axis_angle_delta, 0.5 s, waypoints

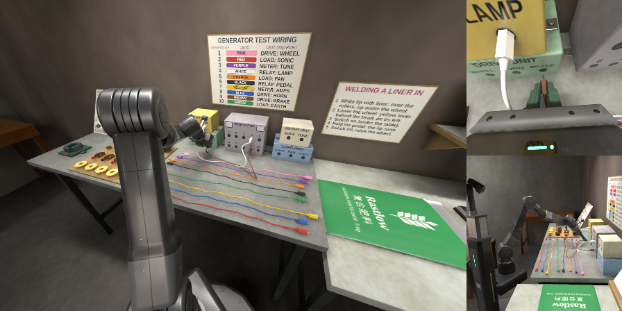R 555 -467 49, 31 -53 -79, -87 -50 0, 15. Base. Head -42 34. Camera -104 -61 500, 61 -55 -57, -67 -74 0

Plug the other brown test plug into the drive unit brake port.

position: 1.0 -1.8 0.1; rotation: 0.27 0.26 -0.93 0.2; gripper: 0.0
base: 0.0 0.0 0.0
